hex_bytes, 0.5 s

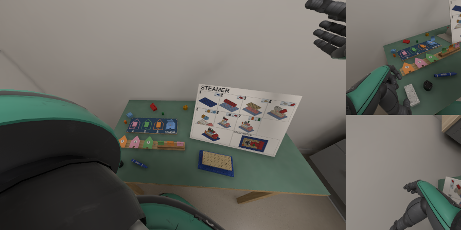R 324 44 332, -34 -15 93, 89 28 37, 96, tips 15 -12 123, 21 106 124, 4 106 125, -13 107 122, -28 104 102. L -370 504 217, 44 90 -7, -14 0 -99, 35, tips 14 -12 110, 15 -82 112, 6 -44 74, -10 -40 66, -21 -39 60. Base. Head 34 44. Camera 578, -3 73 68, 100 4 0

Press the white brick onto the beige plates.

8008008008008008000008008008008008008008008008008008008008008008007EA81880F8167F37E9A2480080080080180780C800800800800800800800800800800800800800800
